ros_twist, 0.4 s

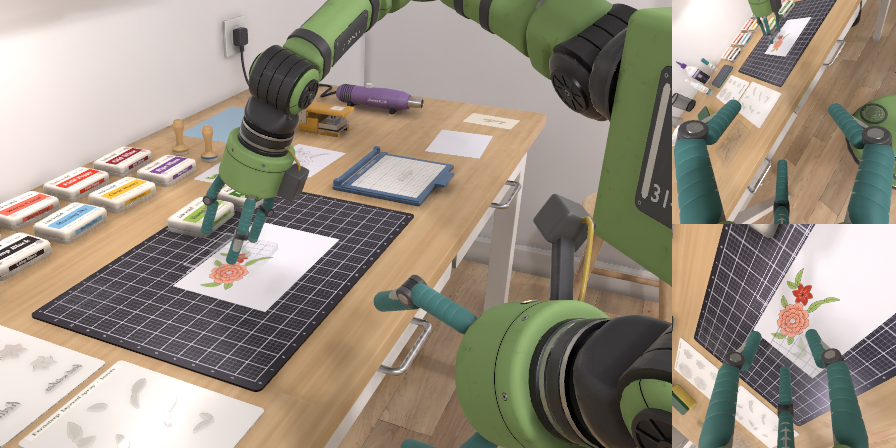R 440 -425 68, 27 -21 -94, -91 -38 -18, 59. L 392 41 189, 13 -85 -51, -99 -12 -6, 102. Camera 590 402 500, -30 -84 -44, -94 33 1

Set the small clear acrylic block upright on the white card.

right_twist: {linear: {x: -0.041, y: -0.066, z: -0.043}, angular: {x: 0.00, y: 0.00, z: 0.00}}
right_gripper: {position: 0.049}
left_twist: {linear: {x: 0.000, y: 0.000, z: 0.000}, angular: {x: 0.00, y: 0.00, z: 0.00}}
left_gripper: {position: 0.102}
